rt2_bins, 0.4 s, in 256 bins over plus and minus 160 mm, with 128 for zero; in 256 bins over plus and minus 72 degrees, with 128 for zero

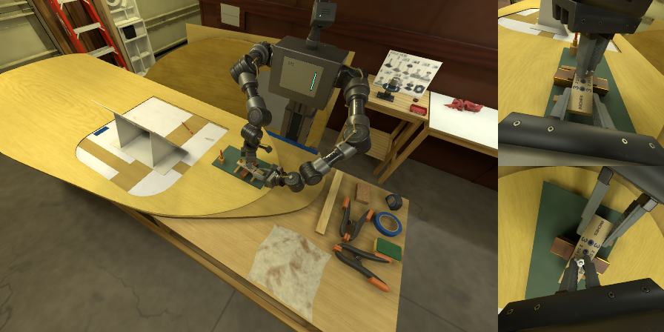R 614 -17 86, 0 0 -100, 84 54 0, 13. L 620 38 66, -11 -90 -42, -99 12 0, 37. Base. Camera 1210 290 892, -56 -29 -77, -51 86 4

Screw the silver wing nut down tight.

0 128 128 128 129 128 37 255 128 128 128 128 128 128 197 128 128 128
